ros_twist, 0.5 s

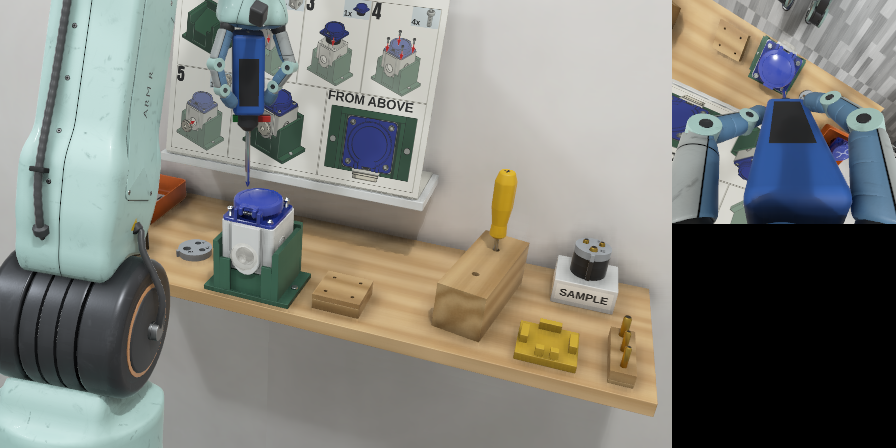R 424 53 280, -10 -3 -99, 2 100 -3, 42, tips 0 -26 145, 35 10 147, -16 18 144. Base. Camera -474 -350 591, 85 26 -46, 32 -95 6

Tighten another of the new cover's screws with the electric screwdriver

twist: {linear: {x: -0.108, y: -0.004, z: 0.010}, angular: {x: 0.00, y: 0.01, z: -0.48}}
gripper: {position: 0.027}
thumb: {thumb_x: 0.000, thumb_y: 0.000, thumb_z: 0.000}
index: {index_x: 0.004, index_y: -0.006, index_z: 0.000}
middle: {middle_x: 0.001, middle_y: 0.004, middle_z: -0.001}
cmd_vel: {linear: {x: 0.000, y: 0.000}, angular: {z: 0.000}}
